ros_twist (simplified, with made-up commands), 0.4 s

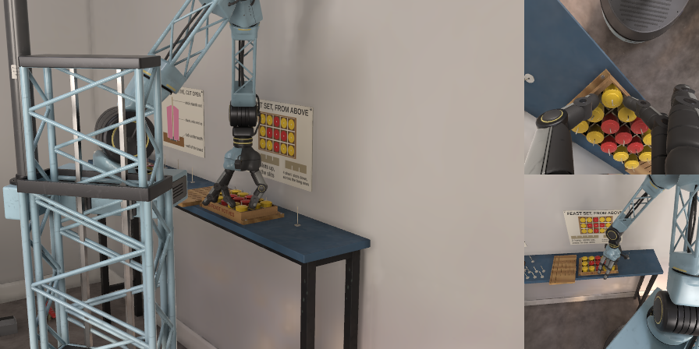R 501 -171 62, -1 2 -100, -8 100 2, 40, tips 0 -33 176, 30 109 170, 0 30 178, -30 97 175. Camera -1497 -779 609, 94 26 -22, 26 -97 0

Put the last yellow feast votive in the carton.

twist: {linear: {x: 0.017, y: 0.007, z: 0.082}, angular: {x: 0.00, y: 0.00, z: 0.00}}
gripper: {position: 0.041}
thumb: {thumb_x: 0.000, thumb_y: 0.000, thumb_z: 0.000}
index: {index_x: 0.000, index_y: 0.031, index_z: -0.025}
middle: {middle_x: 0.000, middle_y: 0.000, middle_z: 0.000}
ring: {ring_x: 0.000, ring_y: 0.059, ring_z: -0.037}
